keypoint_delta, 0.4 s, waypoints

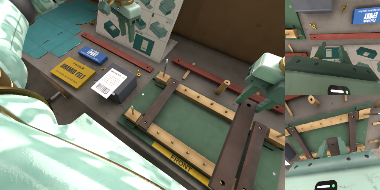R 270 297 155, 0 100 1, 82 1 -57, 33. L -60 328 472, -1 100 0, -64 -1 77, 42. Base. Head 35 59. Camera 1286, 0 86 52, 100 0 0

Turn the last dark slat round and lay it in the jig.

R474578548507499496491500505 L500501501 B500500500 E499500
